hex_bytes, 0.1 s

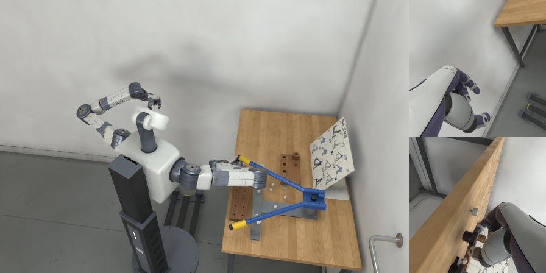R 194 1591 1350, 85 50 -16, 18 1 98, 13, tips 15 27 124, 15 65 125, 7 45 63, -10 43 56, -22 42 51. L -343 1342 1634, 0 100 0, -68 0 -73, 24, tips 15 -19 124, 15 -74 125, 6 -43 74, -10 -40 66, -21 -39 60. Base. Camera 2425, -2 70 72, 100 3 0

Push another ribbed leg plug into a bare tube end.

81671C7A489A81E7AAFFF800800800800800800800800800800800800800800800800800800800800800BF3800800800800800800800800800800800800800800800800800800
